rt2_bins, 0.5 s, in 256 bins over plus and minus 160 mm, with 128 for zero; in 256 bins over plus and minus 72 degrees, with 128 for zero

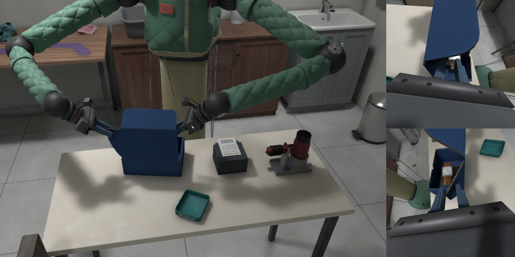R 692 -196 197, -20 74 -64, 97 26 0, 25. L 666 48 196, -6 -76 -64, -100 8 0, 20. Base. Camera 1678 204 964, -80 -7 -60, -9 100 0

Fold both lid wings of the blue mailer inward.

0 127 129 129 128 128 103 106 126 127 128 128 127 155 196 128 128 128
